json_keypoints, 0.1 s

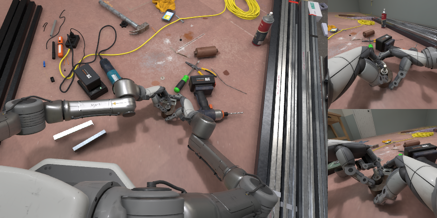R 615 -262 28, 18 71 -68, 98 -14 11, 96, tips 10 -3 134, 26 111 135, 7 108 135, -11 106 131. L 604 -252 58, -27 -53 -80, -90 44 1, 11, tips 16 -32 134, 19 -70 135, 7 -49 67, -11 -46 60. Camera 47 -251 941, 52 1 -85, 7 -100 3
{"right": {"points": [593.2, -347.0, 109.5, 557.7, -253.8, 21.1, 671.9, -269.9, 34.4], "thumb": [9.9, -2.9, 133.7], "index": [25.9, 111.3, 135.1], "middle": [6.8, 107.7, 135.4], "ring": [-10.9, 105.9, 131.4]}, "left": {"points": [635.7, -187.6, 154.1, 589.5, -244.7, 57.8, 617.7, -258.4, 57.6], "thumb": [15.5, -31.7, 133.6], "index": [18.6, -69.7, 135.4], "middle": [6.9, -48.8, 67.5], "ring": [-11.2, -46.4, 60.4]}}

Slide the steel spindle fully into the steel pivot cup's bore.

{"right": {"points": [593.1, -347.2, 109.2, 556.2, -253.8, 20.6, 673.2, -270.3, 34.2], "thumb": [9.9, -4.5, 133.9], "index": [25.9, 112.3, 135.1], "middle": [6.8, 109.3, 135.5], "ring": [-10.9, 108.6, 131.4]}, "left": {"points": [635.8, -187.8, 153.9, 585.8, -242.9, 57.7, 621.6, -260.5, 57.4], "thumb": [14.5, -24.7, 133.6], "index": [17.6, -75.7, 135.4], "middle": [6.9, -47.8, 73.5], "ring": [-11.2, -44.4, 65.4]}}
